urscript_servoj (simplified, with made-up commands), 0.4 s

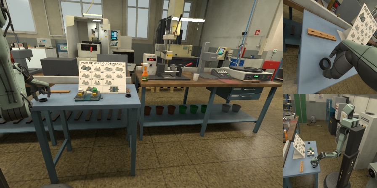R joints -91 3 116 -33 -99 54, 174 448 894, 0 0 -100, 89 45 0, 38, tips 19 17 149, 19 96 150, 8 52 90, -13 48 80. Torso joints 686. Base. Camera 221 -726 1320, 56 75 -37, 81 -58 5
servoj([-1.5900, 0.0466, 2.0178, -0.5806, -1.7209, 0.9355])
rq_move(170)
set_thumb([0.019, 0.017, 0.149])
set_index([0.019, 0.096, 0.150])
set_middle([0.008, 0.052, 0.090])
set_ring([-0.013, 0.048, 0.080])
set_torso([0.686])
set_base([0.000, 0.000, 0.0000])

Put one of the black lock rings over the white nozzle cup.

servoj([-1.5958, 0.0431, 1.9797, -0.5797, -1.6883, 0.9633])
rq_move(179)
set_thumb([0.020, 0.019, 0.149])
set_index([0.019, 0.094, 0.150])
set_middle([0.007, 0.052, 0.090])
set_ring([-0.013, 0.049, 0.080])
set_base([0.000, 0.000, 0.0004])
